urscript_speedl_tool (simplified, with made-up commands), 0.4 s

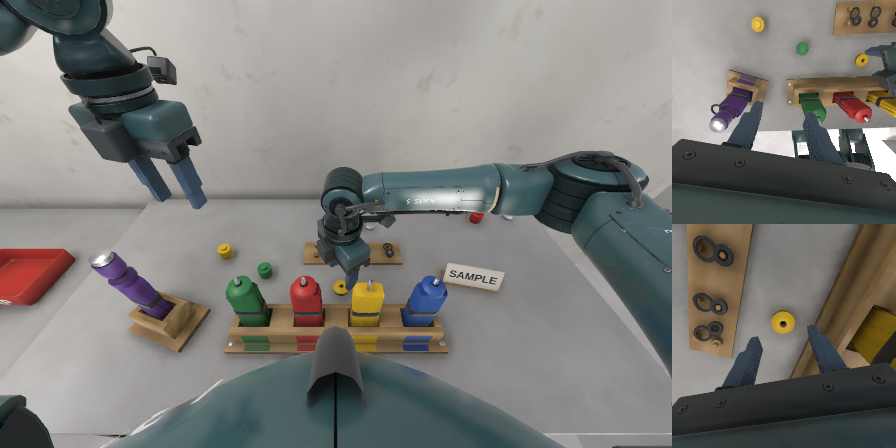R 13 434 289, 1 100 -1, 51 -1 -86, 56. L -220 212 269, 1 100 0, 97 -1 -26, 50. Base. Head 0 45. Camera 503, 0 71 71, 100 0 0

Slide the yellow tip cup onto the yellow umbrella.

right: speedl(in_tool([-0.002, -0.002, 0.018, 0.01, 0.01, 0.03]), a=5)
right: rq_move(125)
left: speedl(in_tool([-0.001, -0.001, -0.001, 0.00, 0.00, 0.00]), a=5)
left: rq_move(139)
set_base([0.000, 0.000, 0.000])
set_head([0.00, 0.00])
